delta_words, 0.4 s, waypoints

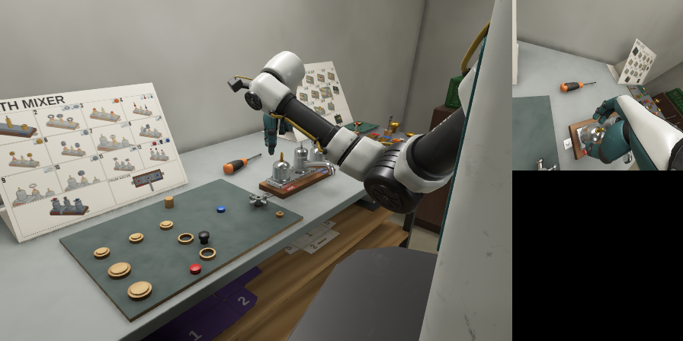R 44 295 852, 0 100 1, 1 -1 100, 41, tips 15 19 124, 23 75 126, 6 75 126, -10 40 66, -21 39 60. Base. Camera 434, 1 39 92, 100 -2 0

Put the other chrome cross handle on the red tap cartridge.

R left 30 down 75 near 78 tipnear 1 ccw 1 open 1t500500500i500500500m500500500r500500500l499500500 B500500500
